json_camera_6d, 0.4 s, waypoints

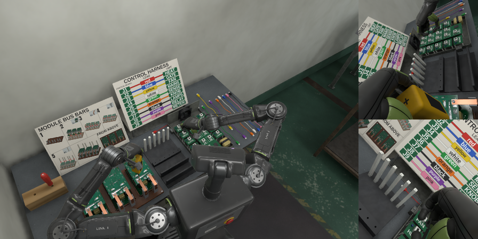R 46 78 1442, -13 58 81, -77 -57 28, 9, tips 17 30 106, 18 64 108, 6 43 74, -10 40 66, -22 39 59. L -195 191 1183, -2 63 78, -43 70 -58, 36, tips 16 -20 125, 23 -71 126, 5 -70 125, -13 -64 122, -27 -66 109. Base. Camera 1339, 5 -63 -78
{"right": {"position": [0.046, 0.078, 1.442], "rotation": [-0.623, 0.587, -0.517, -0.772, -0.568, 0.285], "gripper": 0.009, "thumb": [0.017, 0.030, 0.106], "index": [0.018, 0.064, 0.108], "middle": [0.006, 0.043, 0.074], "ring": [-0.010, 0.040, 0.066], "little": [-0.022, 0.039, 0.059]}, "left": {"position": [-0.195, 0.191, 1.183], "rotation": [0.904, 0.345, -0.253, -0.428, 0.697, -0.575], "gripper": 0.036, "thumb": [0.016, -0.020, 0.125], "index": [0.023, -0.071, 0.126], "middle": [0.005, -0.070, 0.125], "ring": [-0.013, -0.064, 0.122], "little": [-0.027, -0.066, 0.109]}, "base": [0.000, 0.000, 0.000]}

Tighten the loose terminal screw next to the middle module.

{"right": {"position": [0.046, 0.078, 1.442], "rotation": [-0.623, 0.586, -0.518, -0.772, -0.568, 0.284], "gripper": 0.009, "thumb": [0.017, 0.029, 0.106], "index": [0.017, 0.064, 0.107], "middle": [0.006, 0.044, 0.074], "ring": [-0.010, 0.040, 0.066], "little": [-0.021, 0.039, 0.058]}, "left": {"position": [-0.195, 0.194, 1.187], "rotation": [0.903, 0.346, -0.254, -0.428, 0.697, -0.575], "gripper": 0.020, "thumb": [0.022, -0.063, 0.107], "index": [0.021, -0.045, 0.117], "middle": [0.005, -0.055, 0.119], "ring": [-0.013, -0.064, 0.122], "little": [-0.028, -0.066, 0.109]}, "base": [0.000, 0.000, 0.000]}
